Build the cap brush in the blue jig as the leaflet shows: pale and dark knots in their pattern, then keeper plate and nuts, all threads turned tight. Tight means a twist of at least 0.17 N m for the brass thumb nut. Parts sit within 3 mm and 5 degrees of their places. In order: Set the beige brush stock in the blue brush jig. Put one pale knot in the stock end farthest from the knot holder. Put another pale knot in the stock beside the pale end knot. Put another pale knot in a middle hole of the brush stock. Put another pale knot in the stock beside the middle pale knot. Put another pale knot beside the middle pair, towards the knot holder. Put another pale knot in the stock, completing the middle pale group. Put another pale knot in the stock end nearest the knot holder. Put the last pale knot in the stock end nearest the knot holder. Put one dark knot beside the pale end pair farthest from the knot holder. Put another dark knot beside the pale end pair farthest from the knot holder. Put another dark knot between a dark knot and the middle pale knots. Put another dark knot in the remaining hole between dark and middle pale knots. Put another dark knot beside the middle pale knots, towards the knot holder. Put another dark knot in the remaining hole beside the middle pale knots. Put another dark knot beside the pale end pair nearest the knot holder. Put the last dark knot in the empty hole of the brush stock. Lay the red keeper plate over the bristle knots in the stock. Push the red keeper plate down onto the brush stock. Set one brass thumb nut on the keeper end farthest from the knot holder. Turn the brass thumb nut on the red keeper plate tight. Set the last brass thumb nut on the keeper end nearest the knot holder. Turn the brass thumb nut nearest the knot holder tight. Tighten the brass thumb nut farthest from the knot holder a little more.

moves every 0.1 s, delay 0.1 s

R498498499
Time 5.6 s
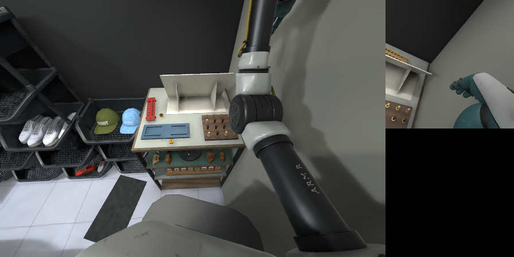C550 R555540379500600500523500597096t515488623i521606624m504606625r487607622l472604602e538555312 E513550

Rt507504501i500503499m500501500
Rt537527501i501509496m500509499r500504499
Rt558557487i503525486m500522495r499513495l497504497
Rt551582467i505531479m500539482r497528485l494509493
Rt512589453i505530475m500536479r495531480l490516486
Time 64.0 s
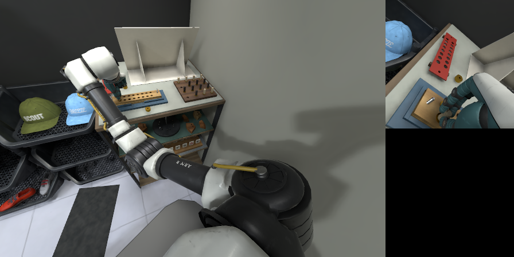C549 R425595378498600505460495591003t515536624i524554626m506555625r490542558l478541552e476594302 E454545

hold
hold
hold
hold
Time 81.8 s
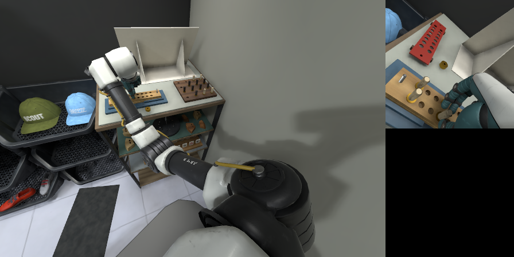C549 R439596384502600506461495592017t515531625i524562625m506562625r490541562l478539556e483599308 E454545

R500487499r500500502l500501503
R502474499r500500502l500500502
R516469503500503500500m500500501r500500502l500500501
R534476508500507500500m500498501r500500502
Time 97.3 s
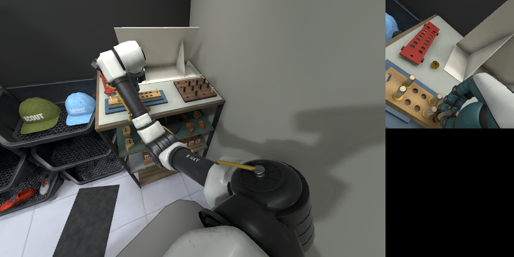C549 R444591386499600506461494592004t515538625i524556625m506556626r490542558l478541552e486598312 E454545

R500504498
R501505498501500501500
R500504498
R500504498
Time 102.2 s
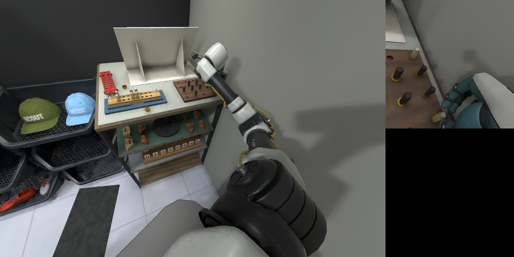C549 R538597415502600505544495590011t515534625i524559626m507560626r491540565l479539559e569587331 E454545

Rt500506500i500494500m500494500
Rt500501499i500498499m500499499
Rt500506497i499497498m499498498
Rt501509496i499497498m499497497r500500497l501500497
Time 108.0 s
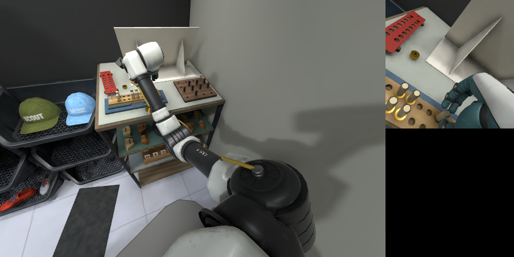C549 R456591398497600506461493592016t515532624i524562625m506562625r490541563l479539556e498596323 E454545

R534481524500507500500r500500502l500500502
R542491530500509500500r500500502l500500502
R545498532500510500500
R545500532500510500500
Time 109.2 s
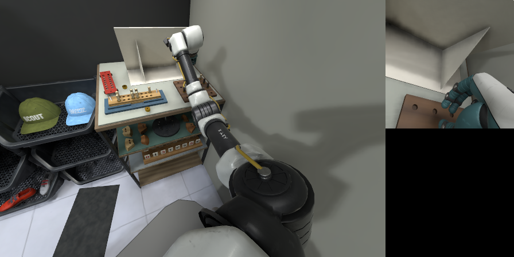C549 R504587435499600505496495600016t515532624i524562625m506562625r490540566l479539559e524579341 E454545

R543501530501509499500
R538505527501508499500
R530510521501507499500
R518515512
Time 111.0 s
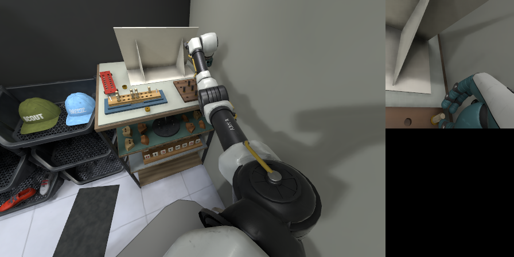C549 R524596450500600506511494599015t515532624i524562625m506562625r490540566l479539559e526569345 E454545

R500515496i500495500m500495500
R501505497500500500500t500504500i500495500m500495500
Rt500504500i500495500m500495500
R500498497t500501500i500499500m500499500
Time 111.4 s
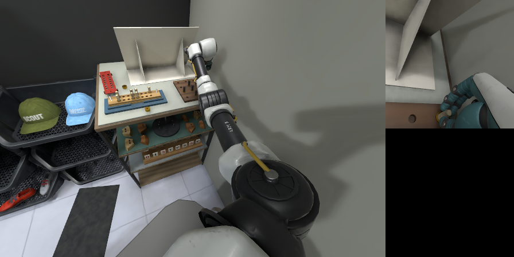C549 R524600449500600506511494599005t515536625i524556626m506556626r490540566l479539559e526572344 E454545

Rt501505498i499498499m500499499r500500499l500500499
Rt501508497i499498498m500498498r500500497l501500497
R500497498
R500495498t501508498i499495499m500496499r500500497
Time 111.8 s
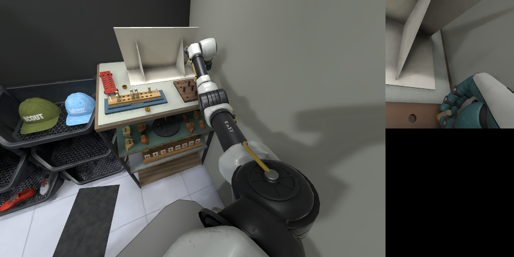C549 R524600449500600505511495599004t515537624i524557625m506556625r490540564l479539557e526571344 E454545

R500492497r500500497l500500498
R500490497l500500498
R500488497i499495498m499496498r500500497l500500498
R500485497
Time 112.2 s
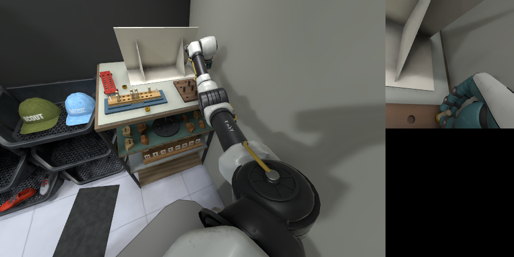C549 R524597449500600505511495599004t515537624i524556626m506556626r490540561l479539555e526570344 E454545

R500476497r500501497l500501498
R499466496
R490459489500498500500
R480461479500495500500r499501499l500501499
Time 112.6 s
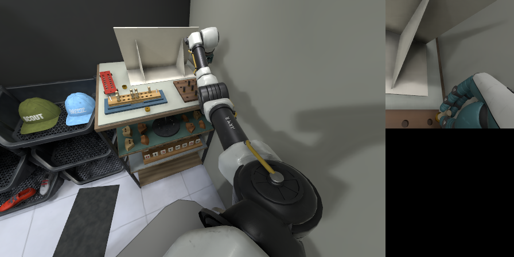C550 R522586448500600505510495599004t515537624i524556626m506555625r491541558l479540553e524565345 E454545

R468474469500493500500
R461489463500491500500
R456499459500490500500
R454500458500489500500
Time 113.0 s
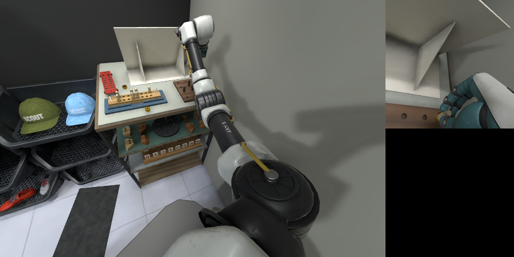C549 R508580436500600506499494600004t515537624i524556626m506555625r490542558l478541552e524576342 E454545

R453499457499489500500
R453499457499489500500
R453499457499489500500
R453499458500489500500
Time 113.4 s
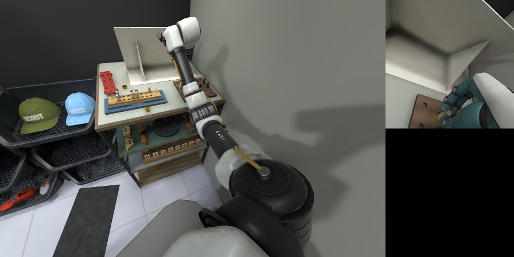C549 R490580419499600506485494599004t515537624i524556626m506555625r490542558l478541552e518586337 E454545

R453499458500490501500
R453499458499490501500
R454499458499489500500
R455499459500489500500
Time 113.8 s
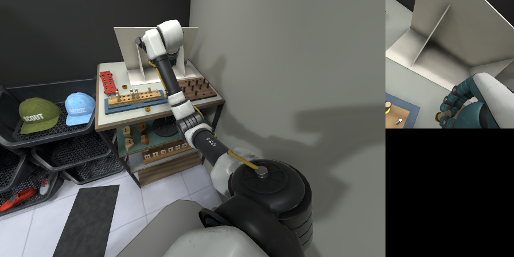C549 R472580403498600506471494595004t515537624i524556626m506555625r490542558l478541552e505592330 E454545

R461509464500491500500
R469519471499493500500
R482526483499496500500t500508498r500501499
R493524492
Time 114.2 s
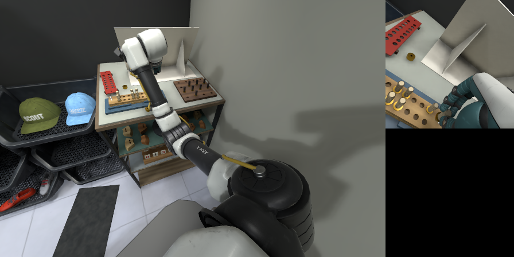C549 R459587392498600505461494592004t515537624i524556626m506555625r490542558l478541552e498598322 E454545

R499516498
R500505499
hold
hold
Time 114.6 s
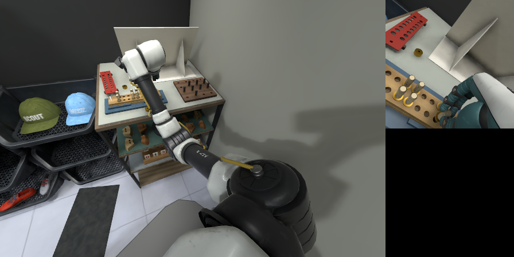C549 R459591392498600505461494592004t515537625i524556626m506556625r490542557l478541552e499601320 E454545

hold
hold
R500498500
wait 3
R500499499
R500501499500499499500
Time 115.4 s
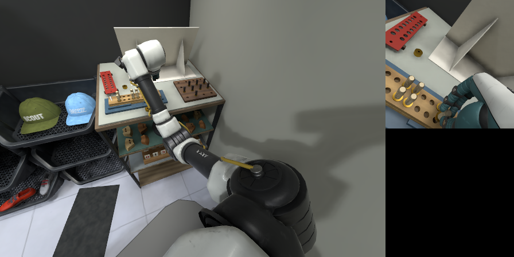C549 R459591392498600505461494592004t515537625i524556626m506556625r490542557l478541552e499600320 E454545

R500504498499499498500
R500504498
R500505498
R500504499
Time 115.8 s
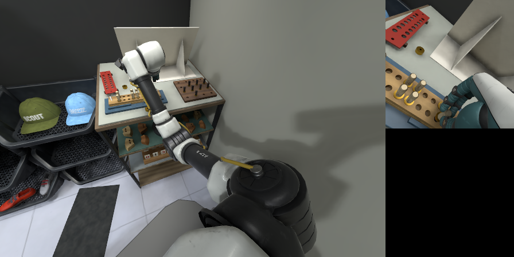C549 R459593392499600504460496592004t515537625i524556626m506556625r490542557l478541552e499601320 E454545

R501505499
R500503499
R500501498
hold
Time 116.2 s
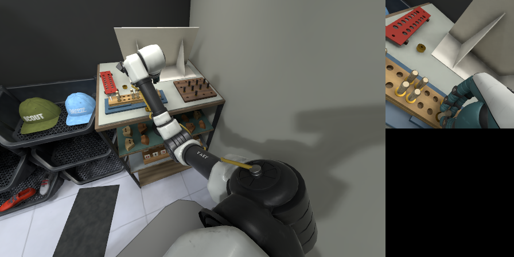C549 R459595392499600504460496592004t514537625i524555625m506556625r490542557l478541552e499602319 E454545

hold
hold
Rt500504498i500498499m500498499
Rt500501500i500499500m500499500
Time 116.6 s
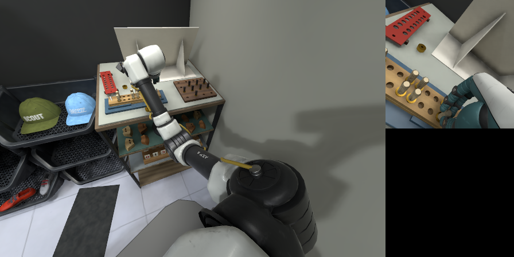C549 R459595392499600504460496592004t514537625i524555625m506556625r490542557l478541552e499602319 E454545

Rt500498500i500502500m500502500
Rt500496500i500504500m500504500
Rt500494500i500507500m500507500r500499502l500500501
Rm500507500r500499504l500499504
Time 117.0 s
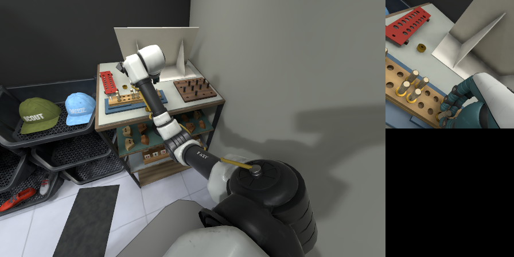C549 R459595392499600504460496592009t514534625i524558625m506558625r490542557l478541552e499602319 E454545

Rt501497500m500504500l500499503
Rt501500500i500501500m500501500l501498503
R500492499r500500502l501499503
R501479499r500500502l501499503
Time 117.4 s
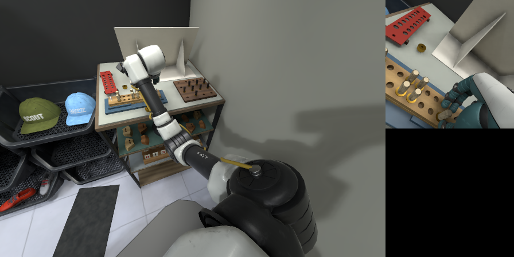C549 R459595392499600504460496592018t515531625i524563626m506563625r490541561l478539556e499602319 E454545

R509471503500504500500r500500502
R526474511500510500500r500500502l500500502
R542484519500515500500r500500502
R551494523501518501500
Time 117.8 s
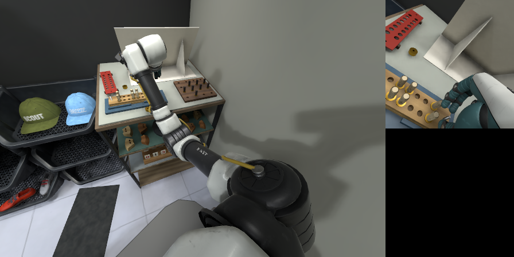C549 R465587395500600504468496595017t515531625i524563626m506563625r490541564l479539559e503597325 E454545

R553500524501519501500r500499501
R553502524501519500500r500499501
R551503523501519500500
R549507522501518500500
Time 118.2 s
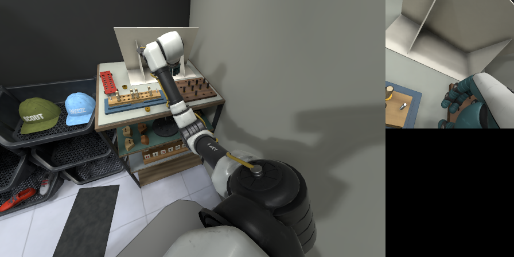C549 R486587405500600505493495600017t515531625i524563626m506563625r490540565l478539559e517597331 E454545

R540512518500515500500
R524517510500509500500
R509517503
R502510499
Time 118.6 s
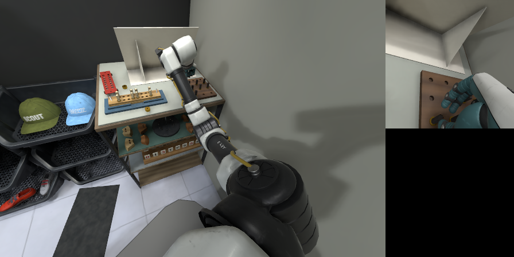C549 R499593412500600505510495599017t515531625i524563626m506563625r490540566l478539559e527599332 E454545

hold
R500498499
hold
hold
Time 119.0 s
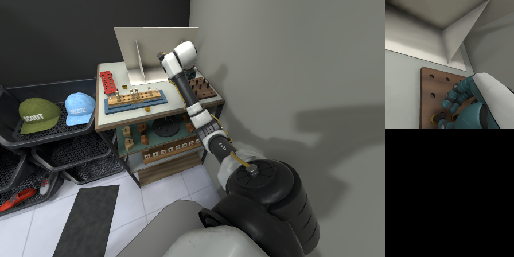C549 R499595412500600505510495599017t515531625i524563626m506563625r490540566l478539559e528599332 E454545

R500507499t500506500i500494500m501495500
R500516499
R500515498t500506500i500494500m500495500
Rt500506500i500494500m500495500
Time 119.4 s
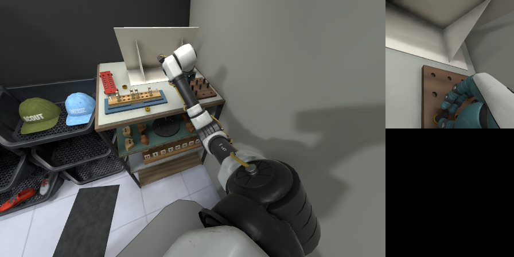C549 R499599412500600505510495599008t515536625i524558626m507559625r490540566l478539559e530601330 E454545

Rt500501500i500494500m500495500
Rt500503499i499497499m500499499
Rt501508497i499497498m500498498r500500499l500501499
Rt501511496r500500497l501500497
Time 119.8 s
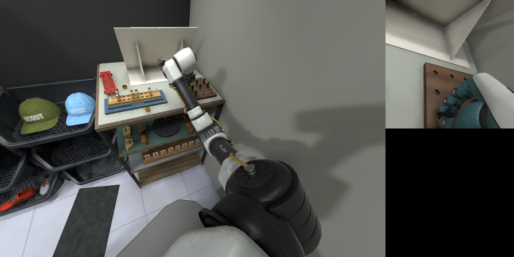C549 R499600412500600505510495599005t515536625i524554626m507557625r490540566l478539559e530601330 E454545

R500497499t501508497i499498499
R500495499t500505498r500500497l501501497
R500492499r500500497l500501498
R500490498
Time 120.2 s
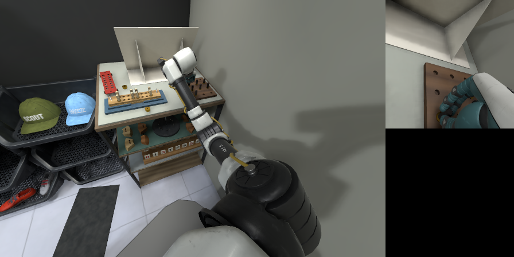C549 R499599412500600505510495599004t515538624i524556626m507558625r490540562l479540556e529601330 E454545

R500488498t501505499r500501498l500501499
R500485498
R500478499
R498469498
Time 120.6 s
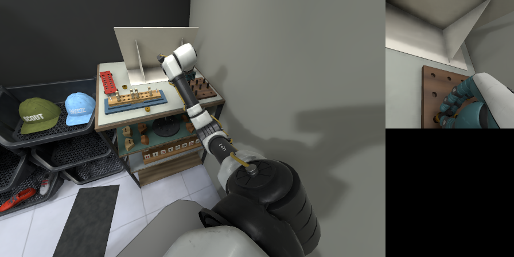C549 R499595412500600505510495599004t515537624i524556626m507558625r490541560l479541555e527598332 E454545

R491462495500499500500
R481461491500497500500
R466472486500493500500
R455486483500490500500
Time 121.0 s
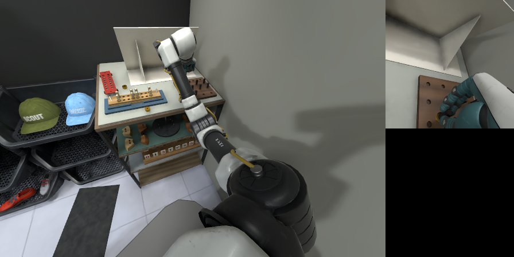C549 R494581410500600505508495600004t515538625i524556626m507558625r490541560l479541554e516592334 E454545

R448497480500489499500
R447498480501489500500
R447498480501490500500
R448498480500490500500
